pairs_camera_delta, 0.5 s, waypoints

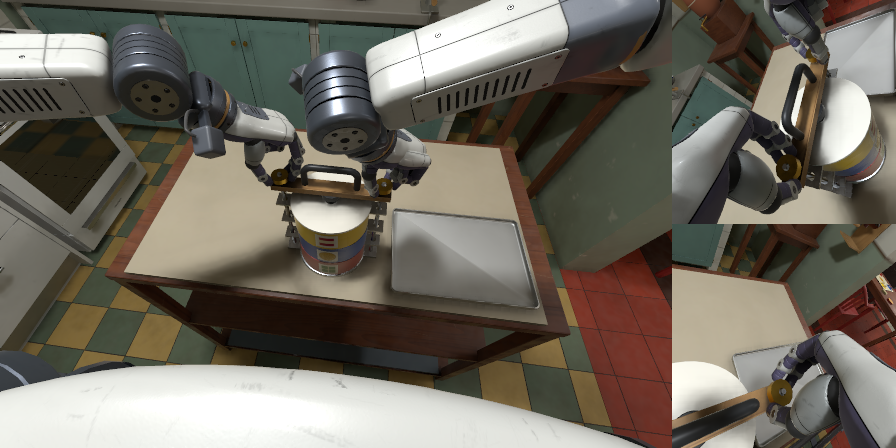R 79 -65 480, 0 55 83, 81 -49 33, 22, tips 14 27 124, 24 64 125, 6 64 125, -10 43 56, -22 41 51. L -95 -83 492, 0 56 83, -86 43 -28, 22, tips 14 -27 124, 25 -64 126, 6 -64 125, -10 -42 57, -22 -41 52. Base. Head 7 56. Camera 603, 0 -56 -83

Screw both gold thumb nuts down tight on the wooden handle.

R: position x=+0 y=+0 z=+0 rotation rx=-0.1 ry=+8.0 rz=+11.7 grip=+11 thumb thumb_x=+1 thumb_y=-6 thumb_z=+0 index index_x=+0 index_y=+7 index_z=+0 middle middle_x=+0 middle_y=+7 middle_z=+0 ring ring_x=+0 ring_y=+0 ring_z=+0 little little_x=+0 little_y=+0 little_z=+1 | L: position x=+1 y=-1 z=-1 rotation rx=-0.1 ry=+0.2 rz=+0.2 grip=+15 thumb thumb_x=+1 thumb_y=+5 thumb_z=+0 index index_x=-1 index_y=-8 index_z=+0 middle middle_x=+0 middle_y=-8 middle_z=+0 ring ring_x=+0 ring_y=+0 ring_z=+3 little little_x=+0 little_y=+0 little_z=+3 | head pan=+0.2 tilt=+0.0
